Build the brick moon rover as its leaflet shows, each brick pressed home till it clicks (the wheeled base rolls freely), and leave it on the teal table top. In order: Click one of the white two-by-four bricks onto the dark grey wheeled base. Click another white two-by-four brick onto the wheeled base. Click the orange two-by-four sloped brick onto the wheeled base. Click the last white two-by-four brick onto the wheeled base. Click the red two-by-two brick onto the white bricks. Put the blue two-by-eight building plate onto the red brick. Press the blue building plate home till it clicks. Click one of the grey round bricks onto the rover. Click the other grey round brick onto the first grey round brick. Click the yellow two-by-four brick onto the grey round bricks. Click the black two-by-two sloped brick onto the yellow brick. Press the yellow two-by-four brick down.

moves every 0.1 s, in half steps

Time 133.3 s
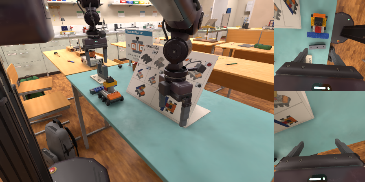C526 R527574358500600500538500407110e493475300 L447553449500600500418500442080e422444506

done
